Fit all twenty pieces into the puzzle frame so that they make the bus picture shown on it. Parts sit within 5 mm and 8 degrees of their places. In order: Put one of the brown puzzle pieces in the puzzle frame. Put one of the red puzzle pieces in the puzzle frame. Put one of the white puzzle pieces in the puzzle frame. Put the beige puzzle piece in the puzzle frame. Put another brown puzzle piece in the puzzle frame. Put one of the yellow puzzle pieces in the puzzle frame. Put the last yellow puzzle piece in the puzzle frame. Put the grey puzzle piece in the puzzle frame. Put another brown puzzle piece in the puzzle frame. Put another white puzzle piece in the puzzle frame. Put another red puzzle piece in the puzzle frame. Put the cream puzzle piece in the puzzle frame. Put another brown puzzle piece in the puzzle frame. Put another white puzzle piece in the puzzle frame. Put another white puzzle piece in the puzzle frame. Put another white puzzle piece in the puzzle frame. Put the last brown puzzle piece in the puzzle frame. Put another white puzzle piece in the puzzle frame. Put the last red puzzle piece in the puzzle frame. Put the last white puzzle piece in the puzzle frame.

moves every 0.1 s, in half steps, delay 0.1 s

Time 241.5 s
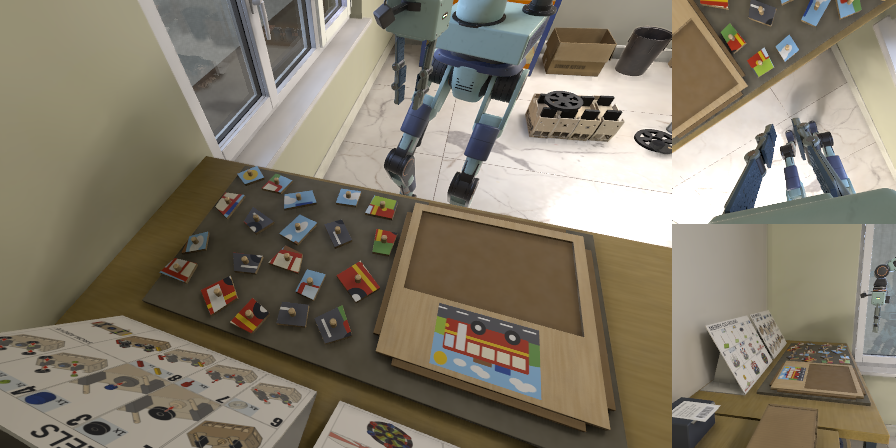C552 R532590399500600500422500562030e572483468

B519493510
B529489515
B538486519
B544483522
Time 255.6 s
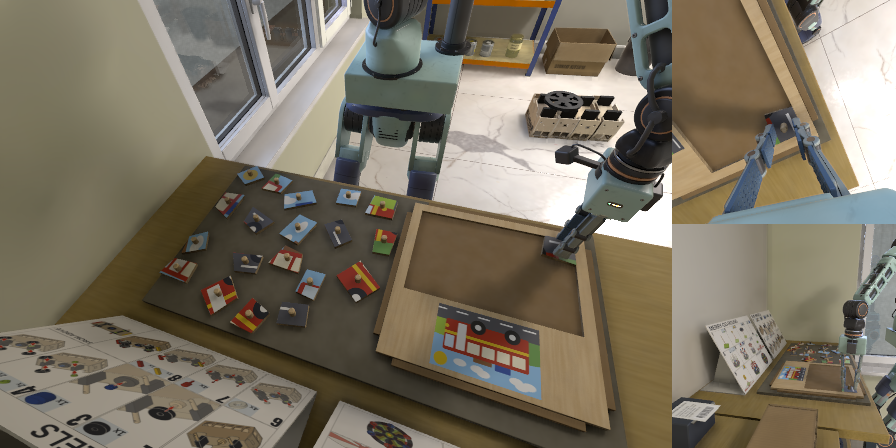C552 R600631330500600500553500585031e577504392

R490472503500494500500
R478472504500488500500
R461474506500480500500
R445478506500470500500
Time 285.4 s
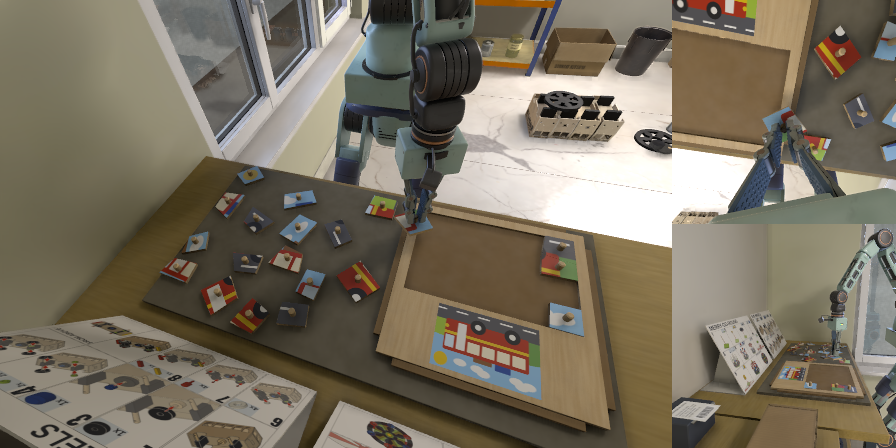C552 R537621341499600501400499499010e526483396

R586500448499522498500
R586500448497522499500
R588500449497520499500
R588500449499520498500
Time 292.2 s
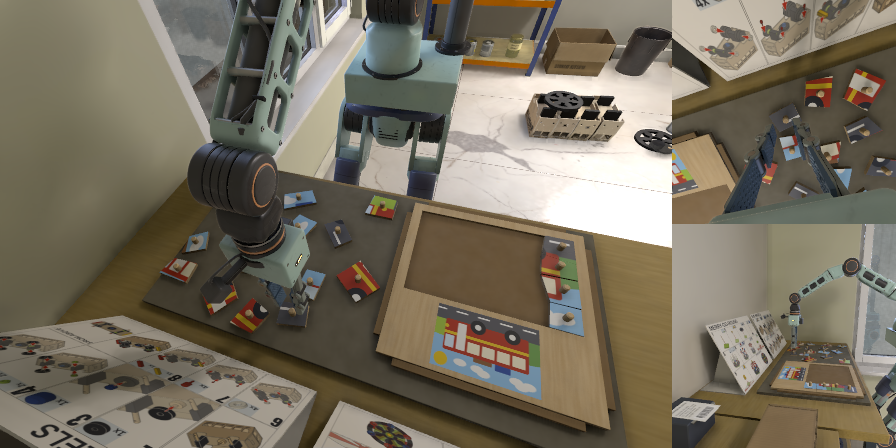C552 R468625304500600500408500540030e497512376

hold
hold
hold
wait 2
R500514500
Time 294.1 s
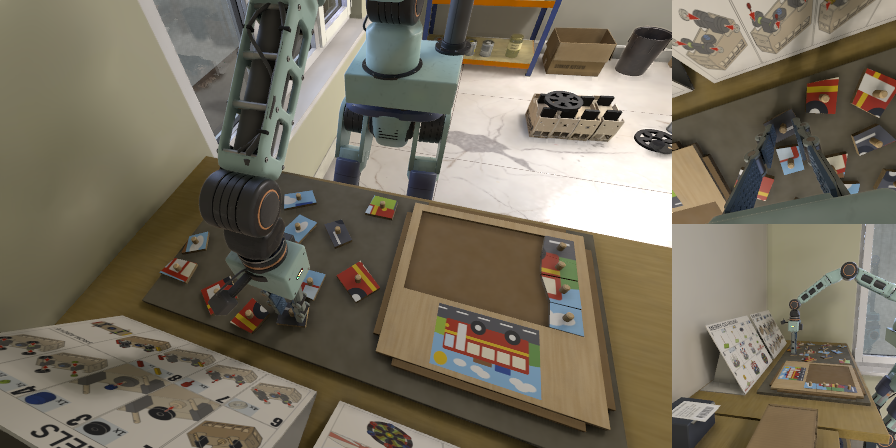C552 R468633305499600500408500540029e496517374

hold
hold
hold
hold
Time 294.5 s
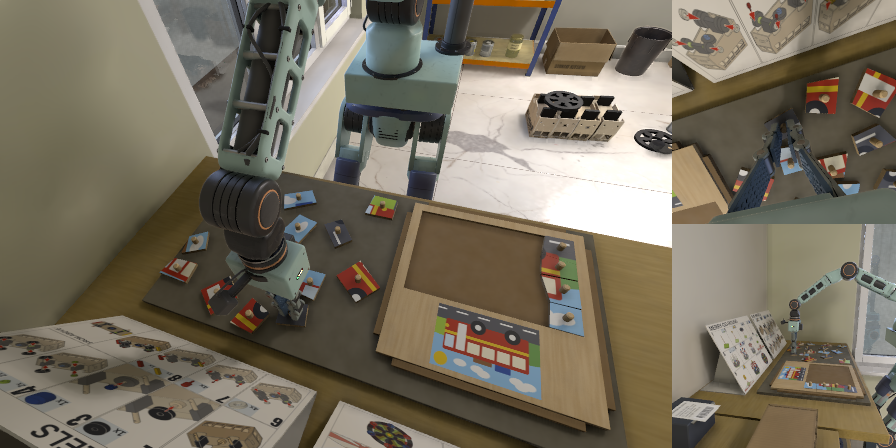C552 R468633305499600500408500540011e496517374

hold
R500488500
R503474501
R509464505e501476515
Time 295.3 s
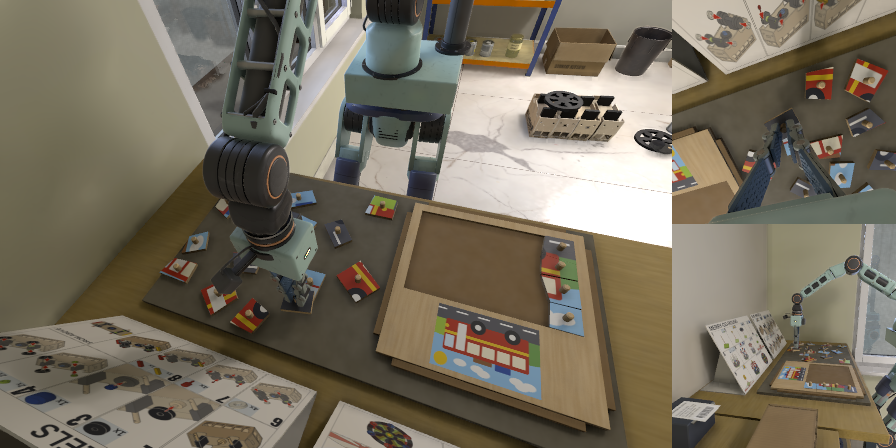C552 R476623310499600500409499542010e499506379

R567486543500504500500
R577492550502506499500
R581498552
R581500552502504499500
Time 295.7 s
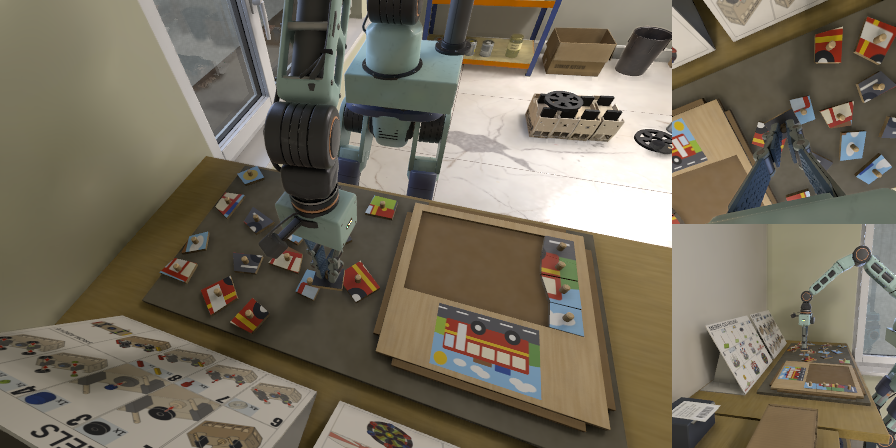C552 R491621319499600500411499545010e508496385

R581500552501506497500
R581500552501506497500
R581500552502504499500
R582500551502504499500
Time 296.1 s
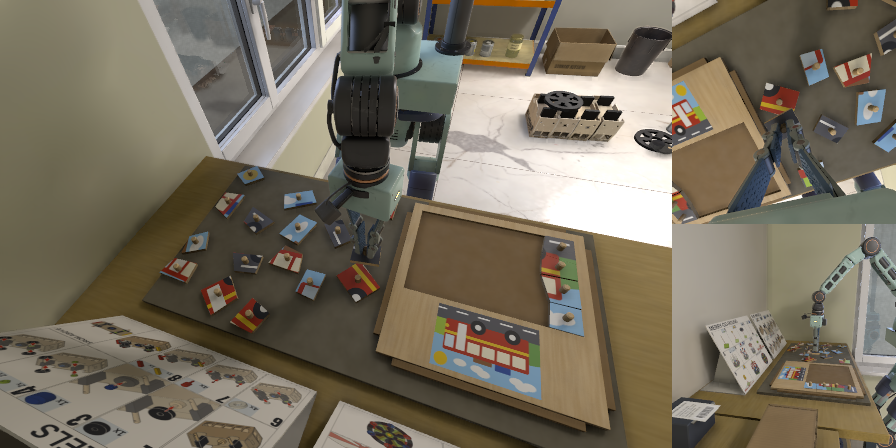C552 R509621331500600499413500549010e517488391

R582500551502506499500
R581500552
R581502552500504500500
R577504550500506500500
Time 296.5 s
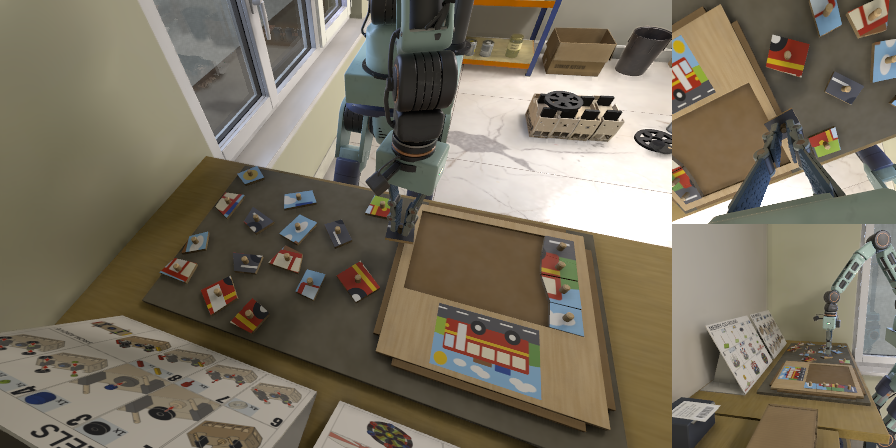C552 R527622342499600499415500552010e526483397

R574510547502506499500
R564516540
R549520532501504497500
R533522522
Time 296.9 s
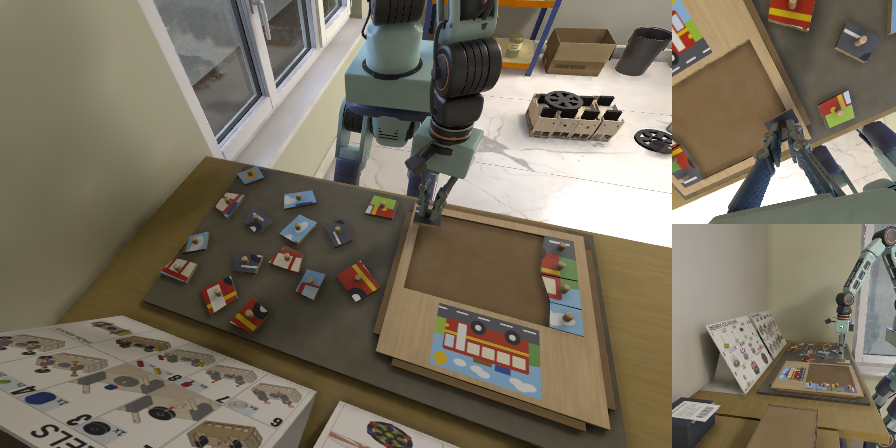C552 R541625351500600500417500555010e533482399

R520524515500502500500
R512520506500502500500
R504514500
R500506500
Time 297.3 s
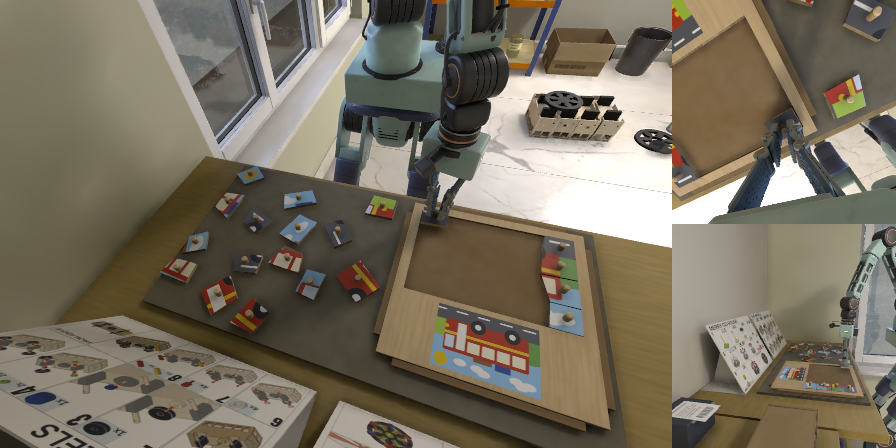C552 R544629353500600500417500556010e535483397

hold
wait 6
R498502501
R498506501
R498510501
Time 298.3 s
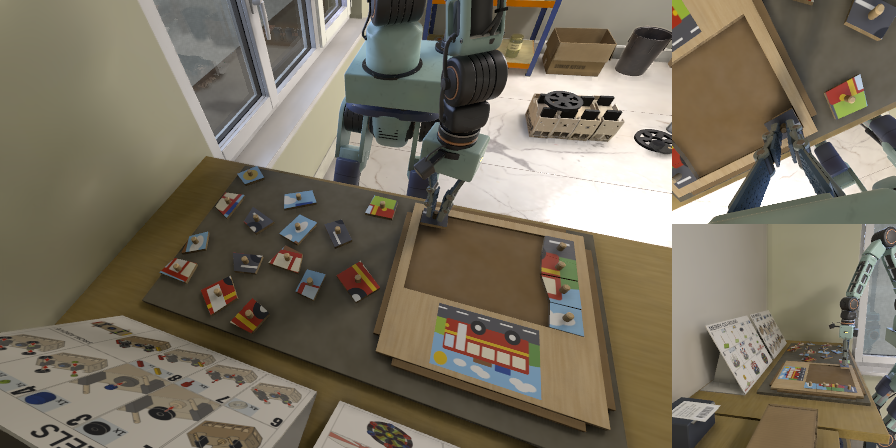C552 R543630353500600500417500556010e535484396

R500510500
R499510503
R499506503
R498504505
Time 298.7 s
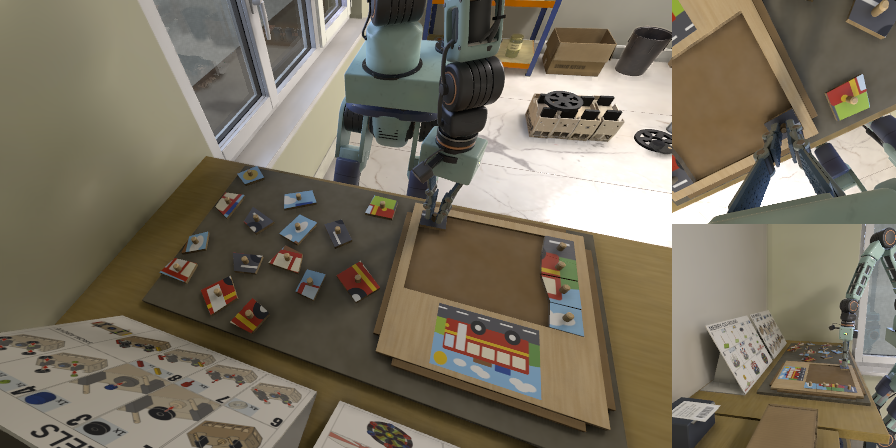C552 R543632353500600500417500556010e535485395

R497502504500500500520
hold
R500500500
hold
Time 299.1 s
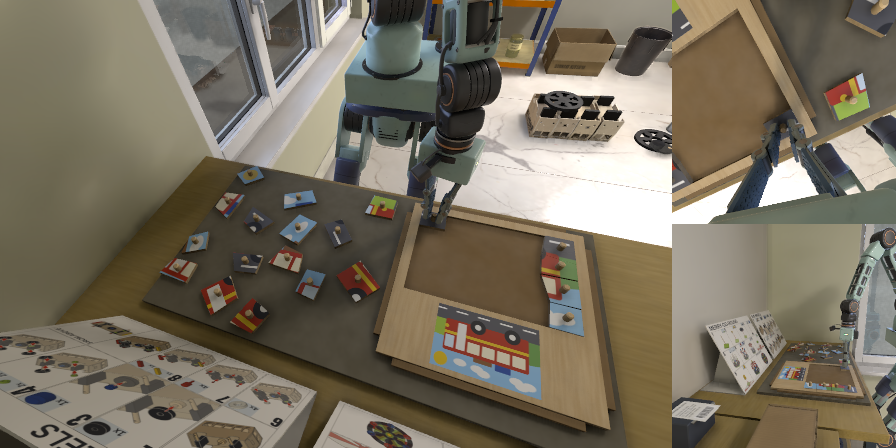C552 R543632354500600500417500556027e535485395

hold
hold
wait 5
R500490500
R500478500
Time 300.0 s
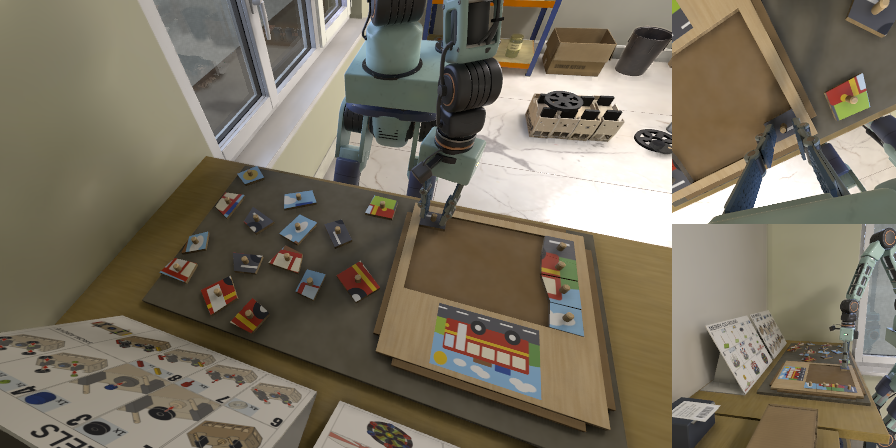C552 R543632354500600500417500556031e535484395

R491472504500506500500
R480470510500514500500
R465472515500526500500
R449478522500534500500
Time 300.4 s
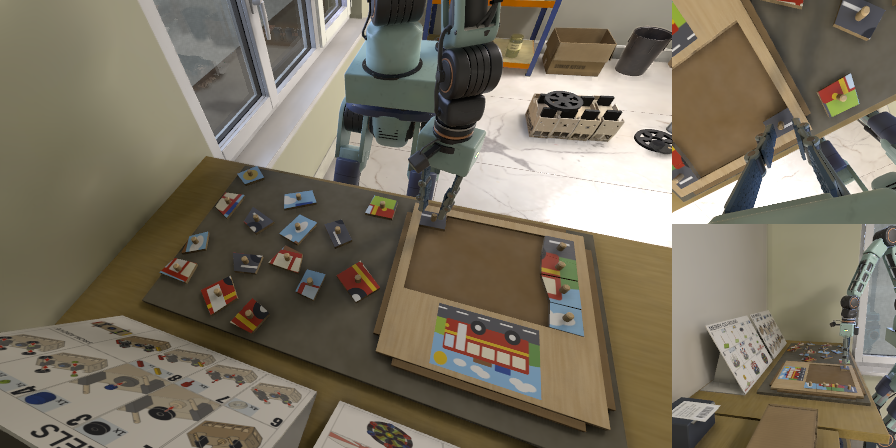C552 R540626355500600499422500562031e533480402

R432484530500538500500
R419488535500538500500
R412494538500538500500
R408500540502538499500
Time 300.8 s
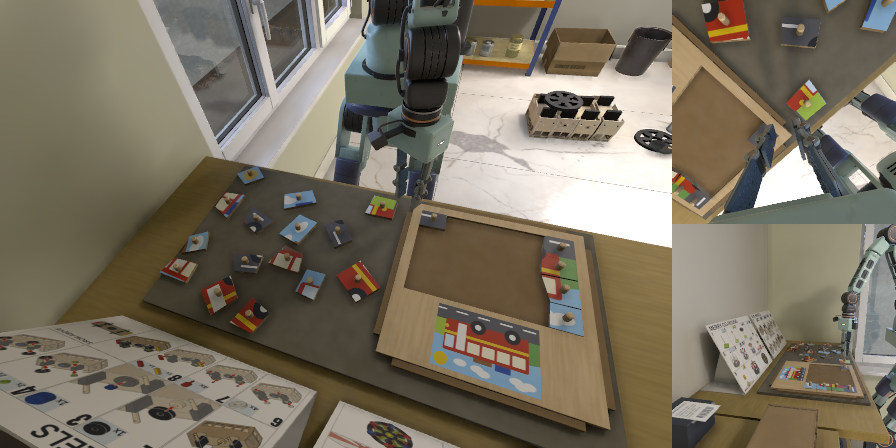C552 R522622363500600499446501584031e527477408

R406502541502538499500
R405500541501536502500
R405500541501536502500
R406500541501538502500
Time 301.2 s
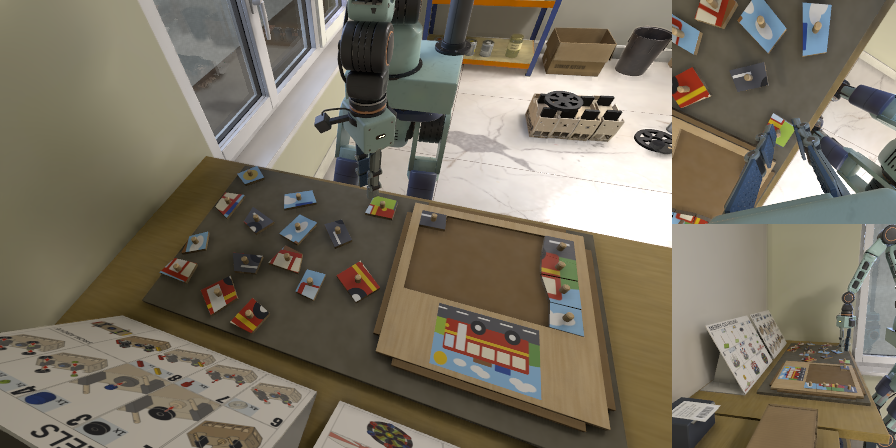C552 R504622371501600499468501595031e520476412

R405500541501538502500
R406500541501538502500
R406500541501538502500
R406502541501536502500
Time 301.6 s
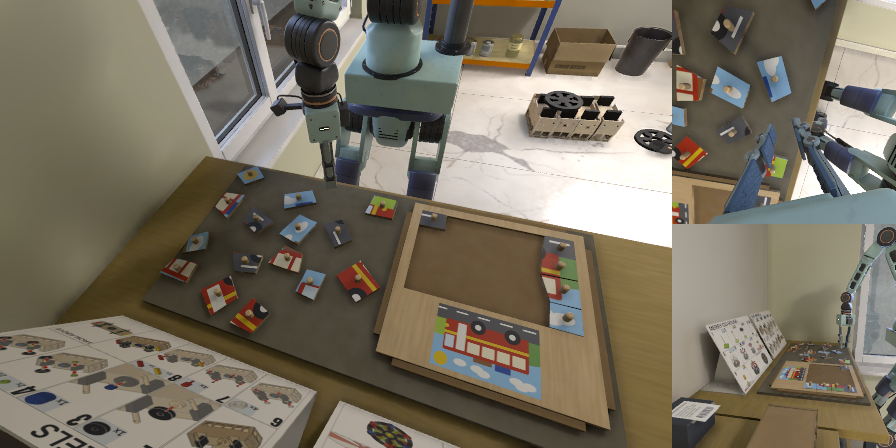C552 R483622380501600499498501600031e512477413

R405502543501536502500
R405500541501538502500
R406500541500538500500
R407500542500536500500
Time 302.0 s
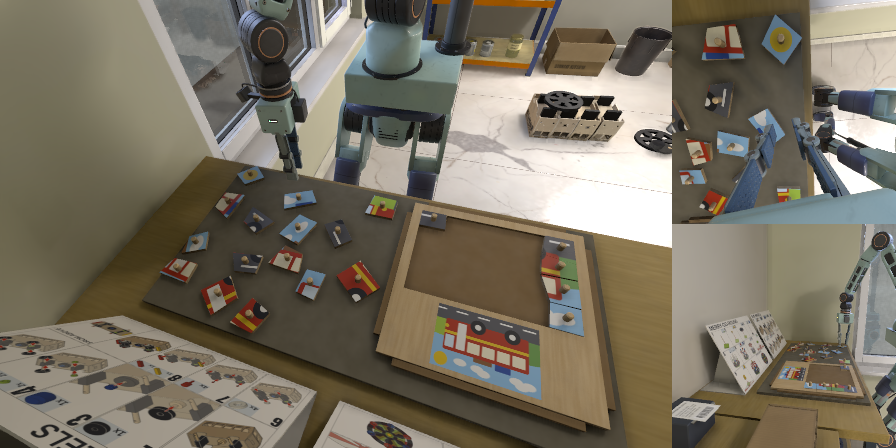C552 R462622390501600499526500596031e503480413

R411500541501536502500
R417502535501538502500
R428506530501538502500
R441510526501536502500
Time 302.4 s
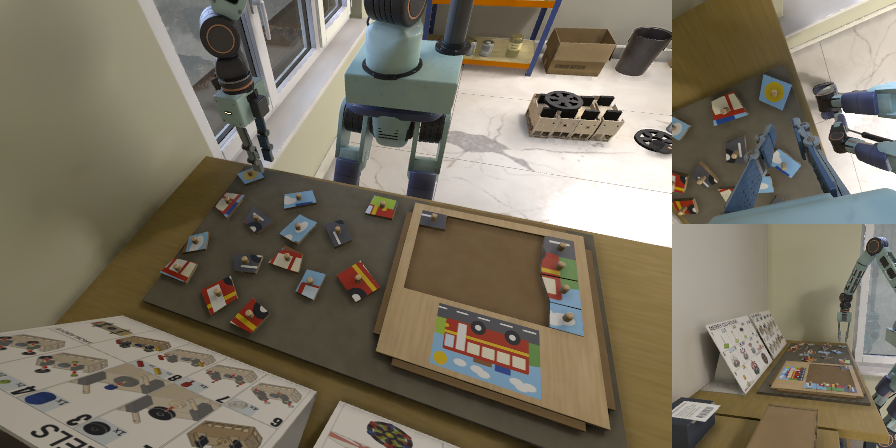C552 R441623399501600499556500583031e493484412

R462512518501528502500
R477512511501518502500
R487510504500510500500
hold
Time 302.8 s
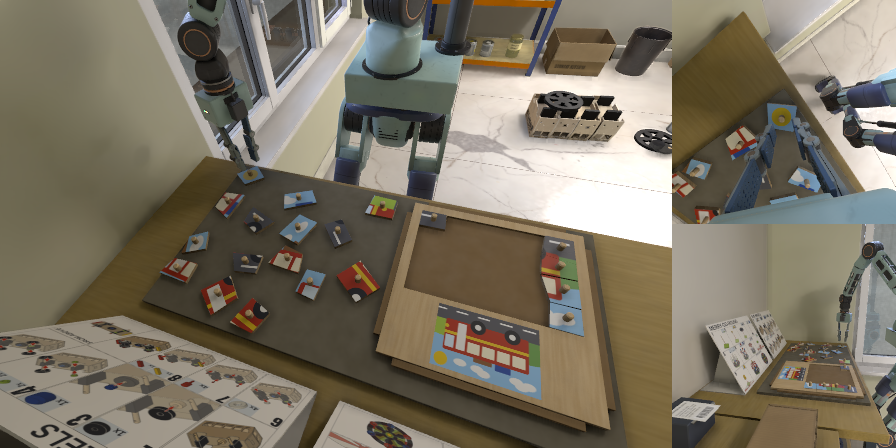C552 R435625402500600500568500574031e489487410

R500502500
R502500499
hold
hold
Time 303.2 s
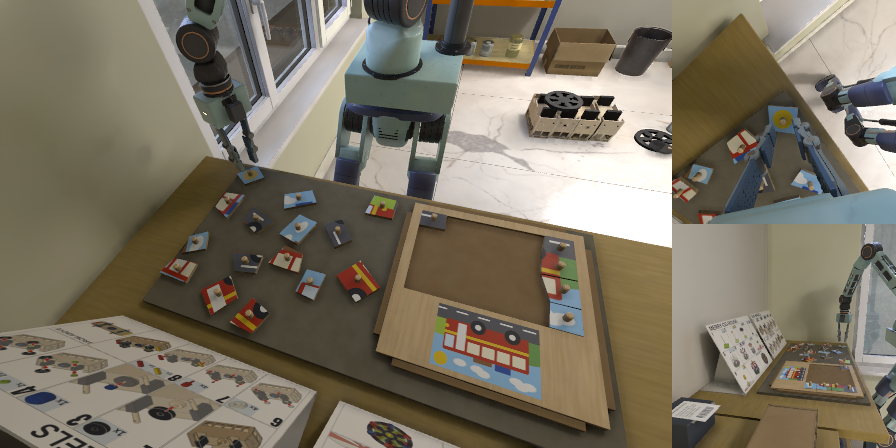C552 R435626402500600500568500573031e489487410

hold
R500512500
R500526500
R499532498
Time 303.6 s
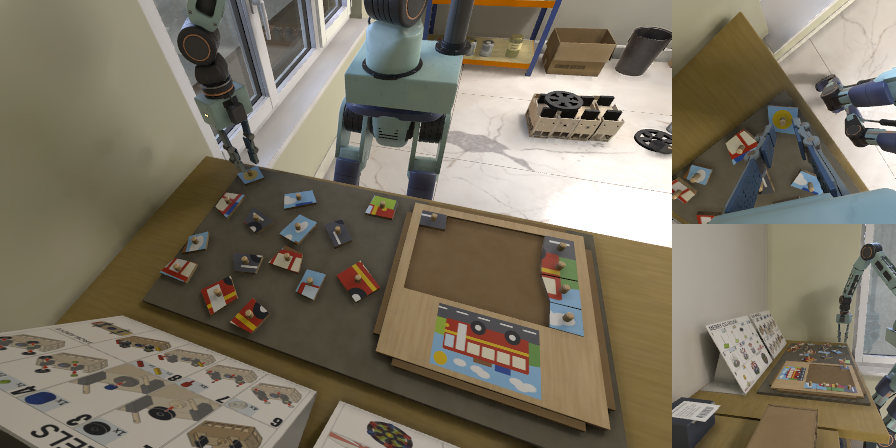C552 R435629402500600500568500573031e487489409

R500530500
R500522500
R502514499
hold
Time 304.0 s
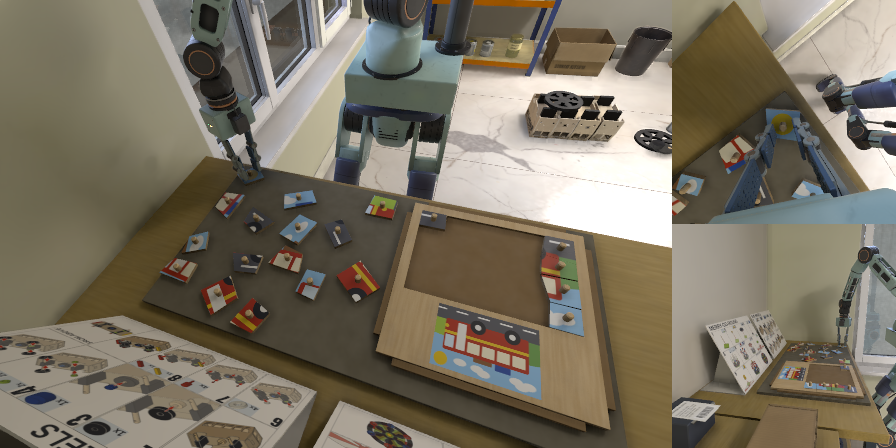C552 R435634402501600500568500573031e484491408

hold
R498500501498500501469
hold
hold
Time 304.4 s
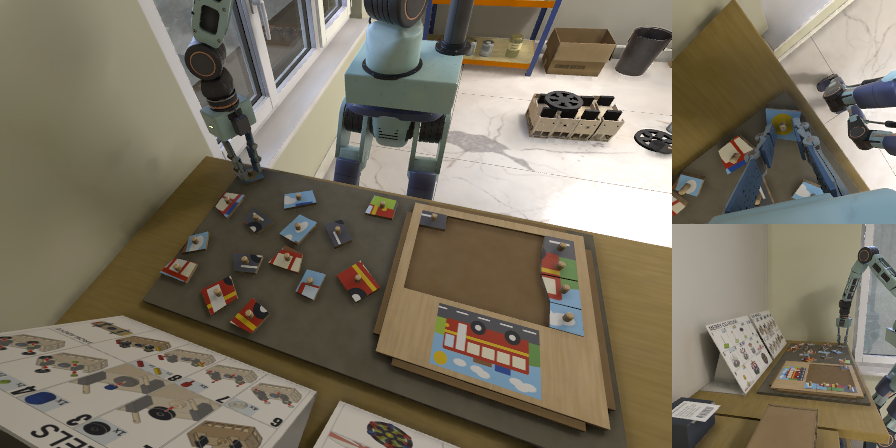C552 R435634402500600499568501573022e484491408

hold
hold
hold
hold
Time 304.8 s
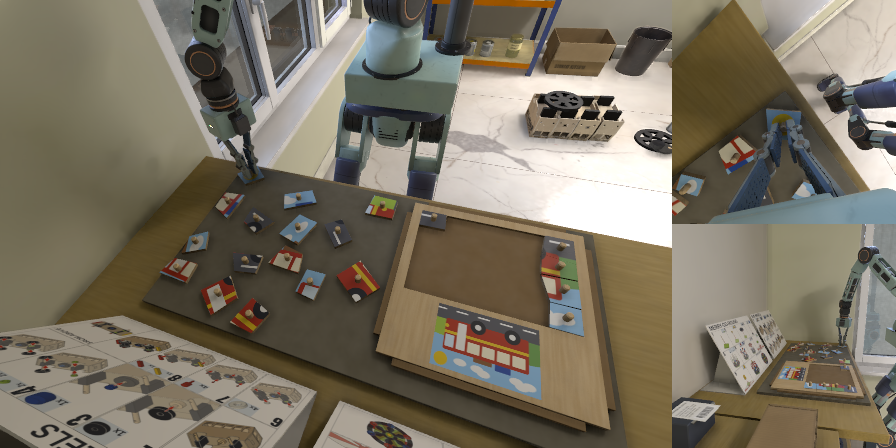C552 R435634402500600499568501573010e484491408

hold
R500488500
R502474499
R506466495502494499500
R513464489502486499500
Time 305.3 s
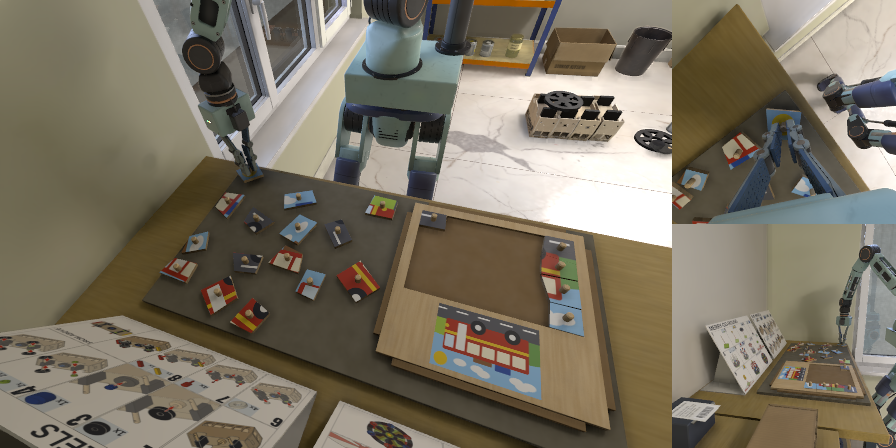C552 R436628401500600499565500576010e487489409

R522466481501474502500
R534472473500466500500
R542480462500462500500
R550488456500462500500
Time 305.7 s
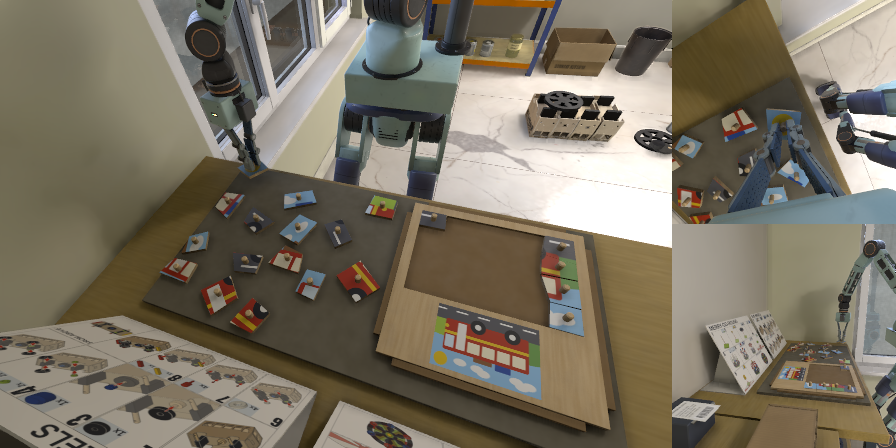C552 R442623395500600500547501588010e495484411

R556494451500464500500
R560498449501464497500
R561500446499462498500
R560500449500462500500
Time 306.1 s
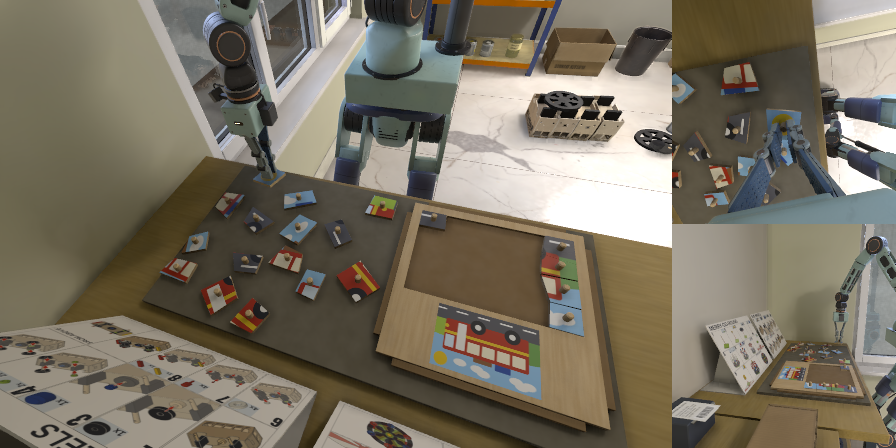C552 R455622384500600500520500598010e501482410

R562500448500462500500
R561500446499462498500
R559500447499464498500
R560498449499462498500
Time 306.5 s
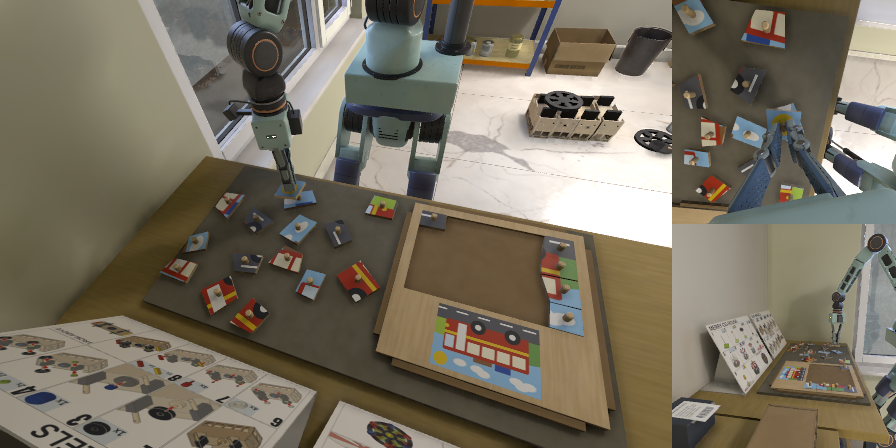C552 R468622373500600500492500600010e506481407

R560498449498462501500
R559500447498464501500
R559500447500464500500
R560500449499462498500
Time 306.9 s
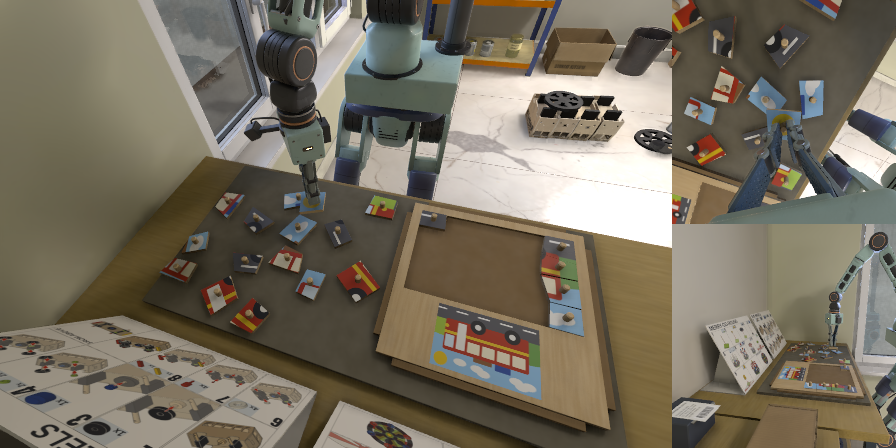C552 R483622359500600500460500592010e512481404

R560500449499462498500
R560500449500464500500
R561500446500464500500
R562500448499462498500
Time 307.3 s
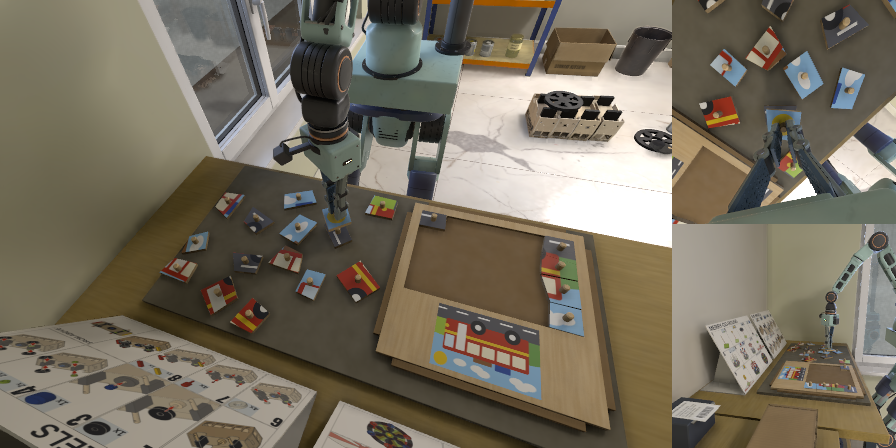C552 R495622349500600500438500579010e516483399

R560500449499462498500
R558500450498464501500
R560500449498462501500
R559500447498462501500
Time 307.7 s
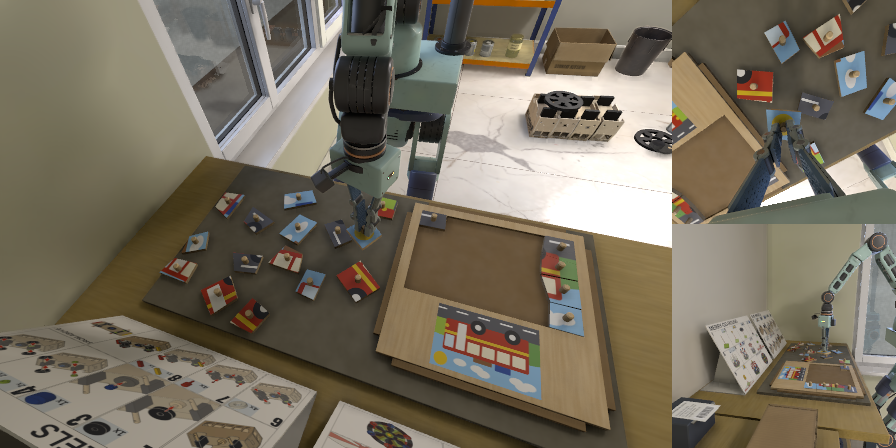C552 R508622338500600500418500558010e519485395

R561500446499462498500
R560500449499464498500
R556504451500464500500
R553508454500464500500e506524471
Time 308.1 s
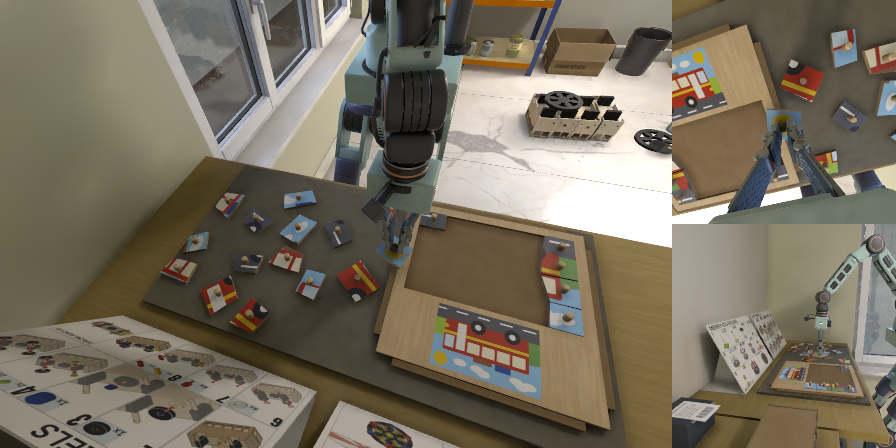C552 R521622327500600500405500532010e523490388

R545516460498462501500e500524471
R534520470497464499500e500524473
R525524477499472498500e502522477
R517524485499482498500e501520479
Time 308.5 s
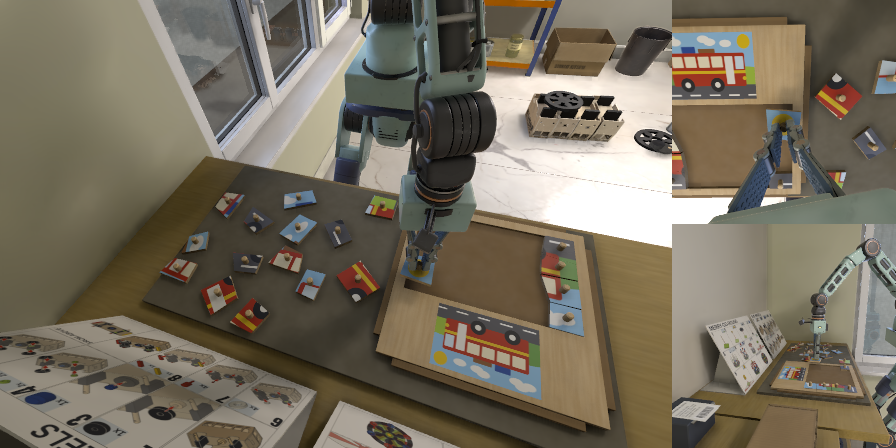C552 R529626319500600500400500507010e523495382

R508518494498490501500e500512487
R502512499
R500506500500500500500
R500502500
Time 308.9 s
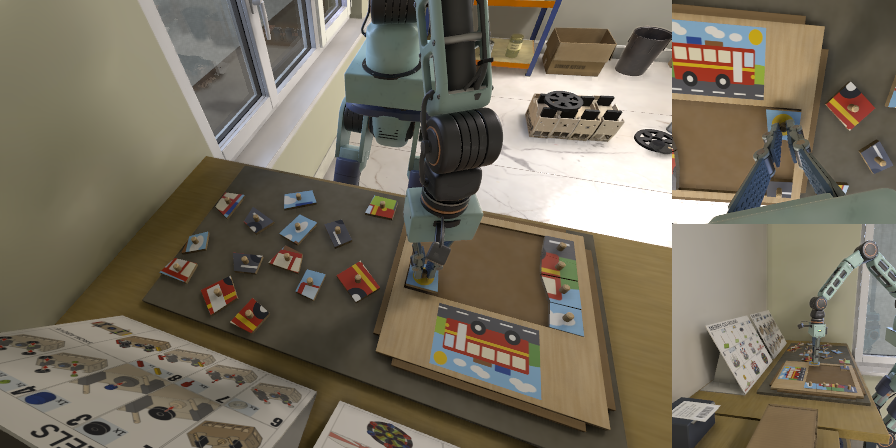C552 R530629319500600499400500502010e523497380

hold
hold
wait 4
R499504503
R499508503
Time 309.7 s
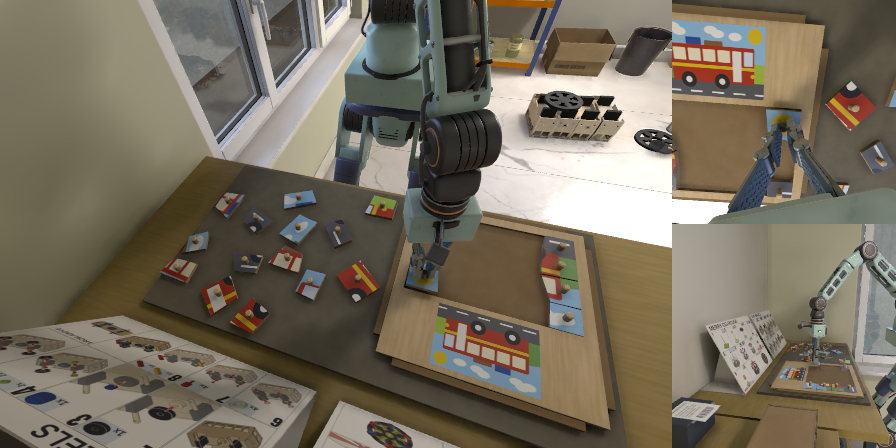C552 R530630319500600499400500502010e523497380

R500510500
R500510500
R497510499
hold
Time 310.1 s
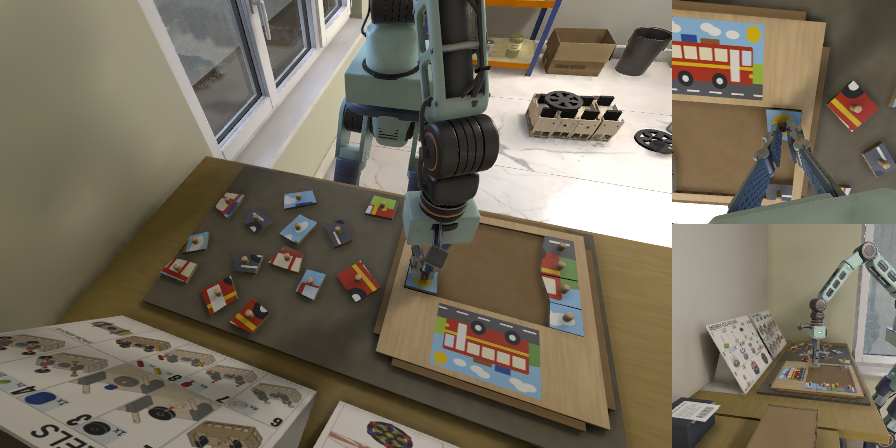C552 R530632319500600499400500502010e523498379

R495504498
R497502499500500500520
hold
hold
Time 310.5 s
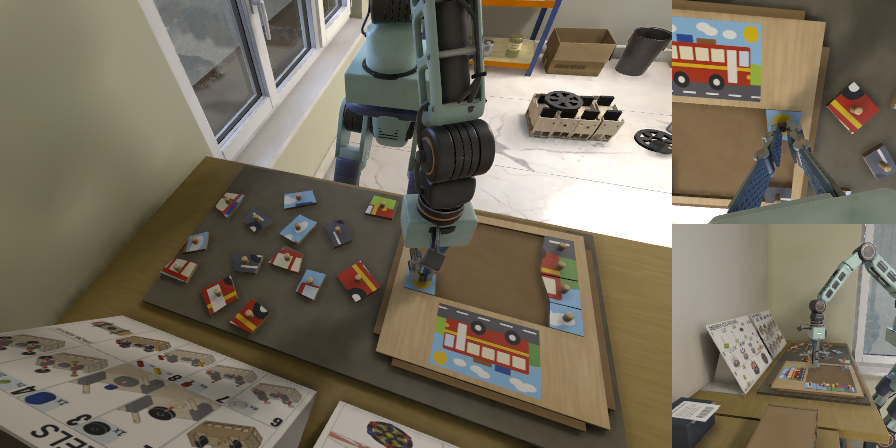C552 R529632319500600499400500502016e522499379

hold
hold
hold
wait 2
R500490500
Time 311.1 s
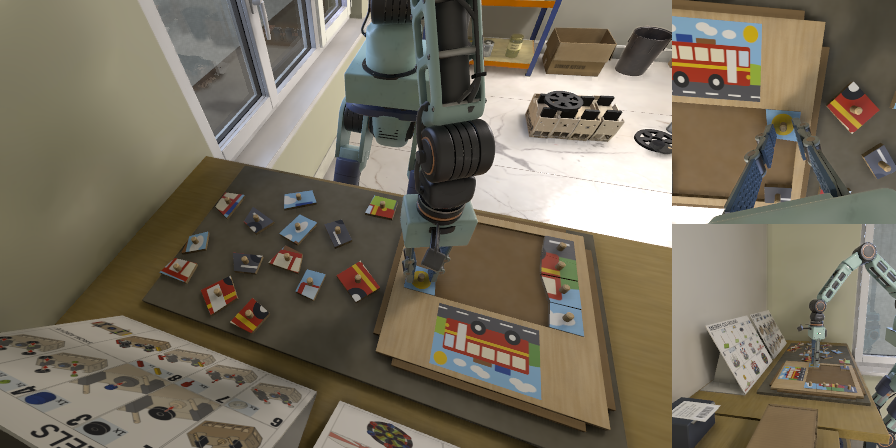C552 R529632319500600500400500502031e523499379

R498478501500502500500
R496470511500508500500
R494468520500514500500
R491470537500524500500
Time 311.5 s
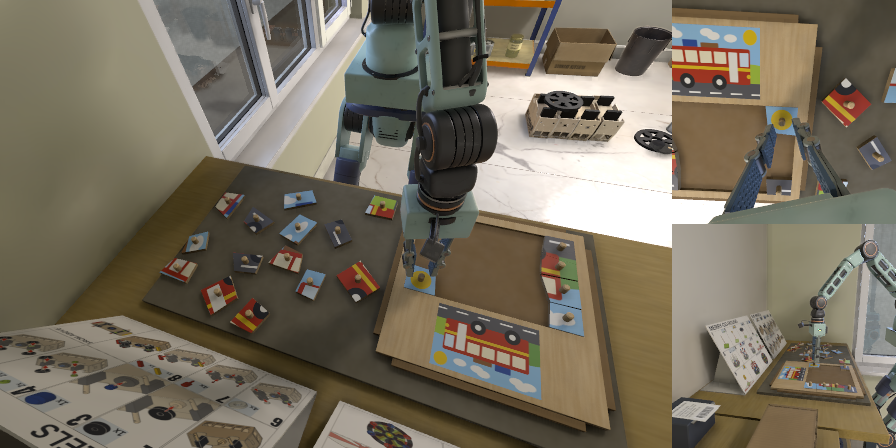C552 R529627321500600499400500508031e523494383

R488476553500534500500
R483482570502538499500
R478488584502538499500
R473494593500538500500
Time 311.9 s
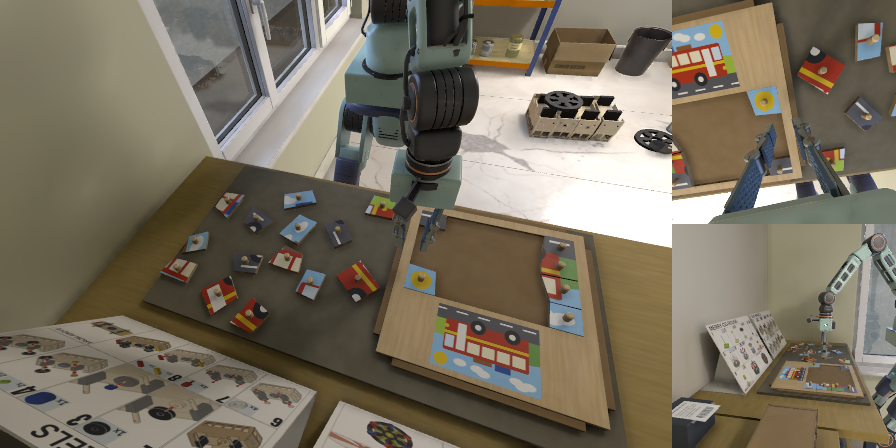C552 R525622336500600499406501535031e524486393

R473500597500538500500
R476502594503538501500
R477502586503538501500
R481504576502538499500
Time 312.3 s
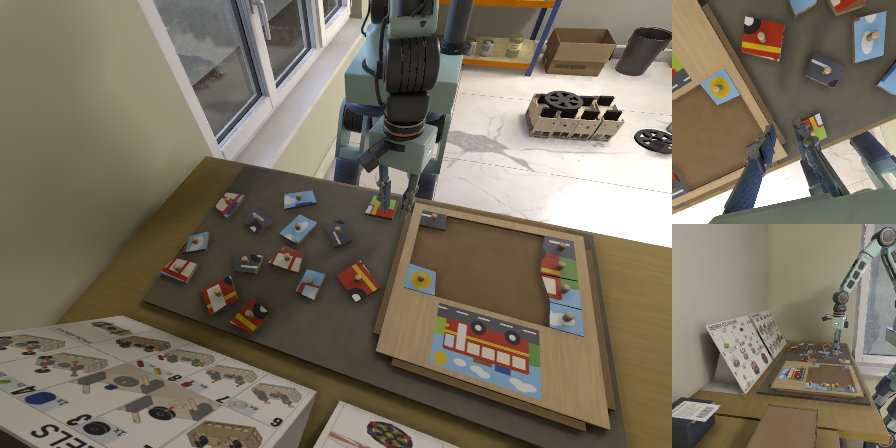C552 R520622356500600499420500561031e525479404

R485508561502536499500
R487512542503528501500
R492514526503518501500
R497510512502510499500
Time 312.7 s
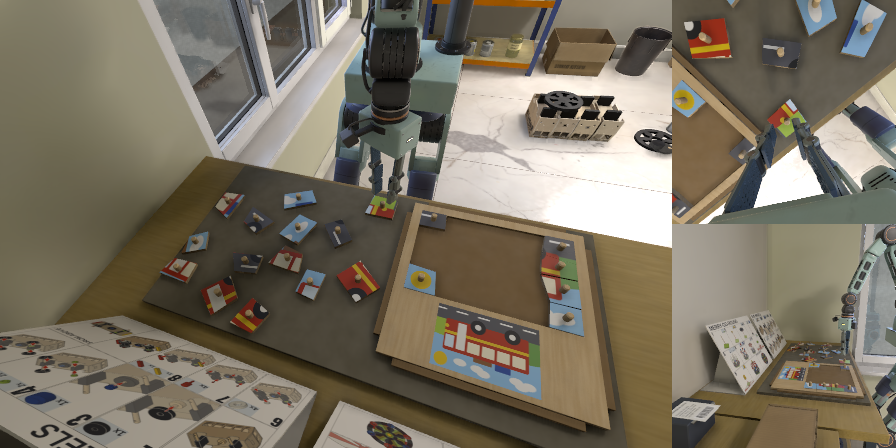C552 R517625366500600500435500576031e525477407

R500506504
R500502500500500500500
hold
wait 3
R500514500
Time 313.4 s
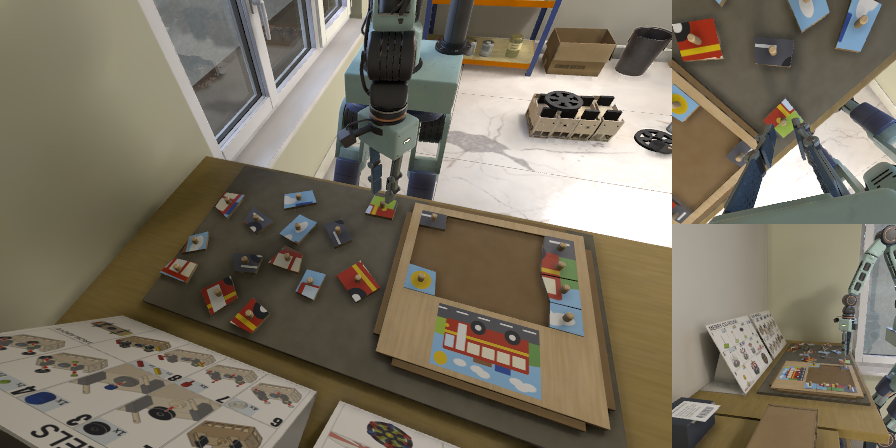C552 R517625367500600500437500577031e524478407

R502528499
R502532499
R499530498
R499522498
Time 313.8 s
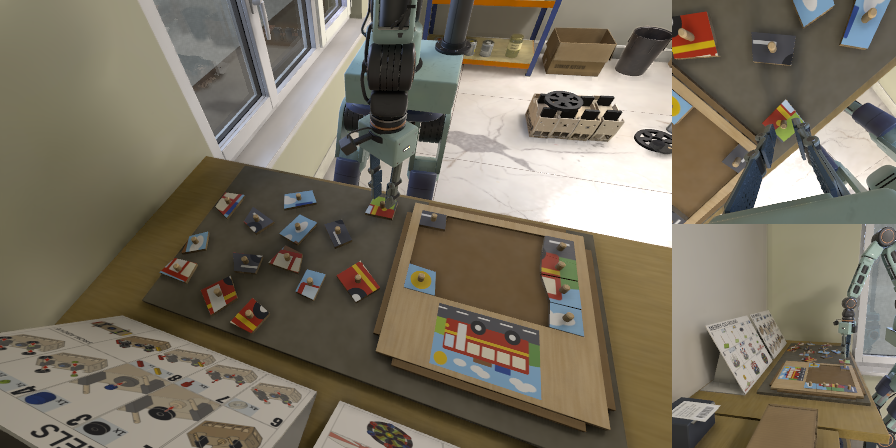C552 R517631367500600500437500577031e523481400

R500514500
hold
hold
R501500502500500500469
